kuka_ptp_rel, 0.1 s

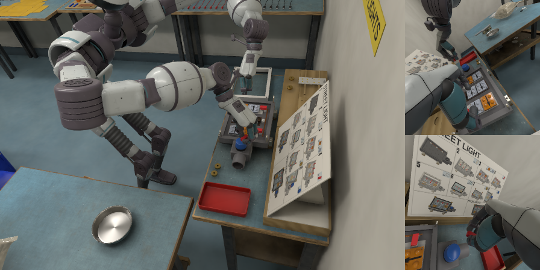R joints 144 43 -119 113 -117 78 -77, 755 -187 973, 0 -1 -100, 88 -47 0, 8, tips 22 44 153, 34 72 155, 9 73 154. L joints 133 51 -108 108 117 -47 -36, 673 107 960, 0 -1 -100, -15 99 -1, 30, tips 24 -23 133, 24 -93 135, 8 -54 93. Torso joints 395. Base. Camera 995 -907 1769, -35 61 -71, 91 39 -12

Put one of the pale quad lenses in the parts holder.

R: PTP_REL {A1 0.00, A2 3.23, A3 -1.17, A4 0.19, A5 -1.21, A6 -4.95, A7 -6.73}
R: GRIP(0.0)
L: PTP_REL {A1 -0.13, A2 -2.52, A3 -0.43, A4 -0.07, A5 -1.53, A6 1.43, A7 2.49}
L: GRIP(30.3)
SET_torso({t1 -0.8})
